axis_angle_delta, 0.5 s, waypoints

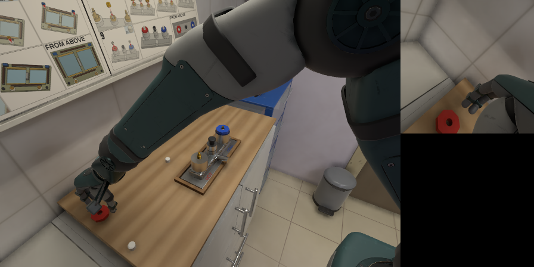R 649 101 104, 2 0 -100, 99 14 2, 58, tips 15 10 124, 23 83 126, 6 83 125. Base. Camera 268 228 553, 43 -67 -61, -85 -52 -2

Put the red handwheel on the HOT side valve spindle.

position: 0.0 1.3 -0.2; rotation: -0.02 0.04 1.00 1.2; gripper: 5.8; thumb: 0.0 0.0 0.0; index: 0.0 0.0 0.0; middle: 0.0 0.0 0.0
base: 0.0 0.0 0.0
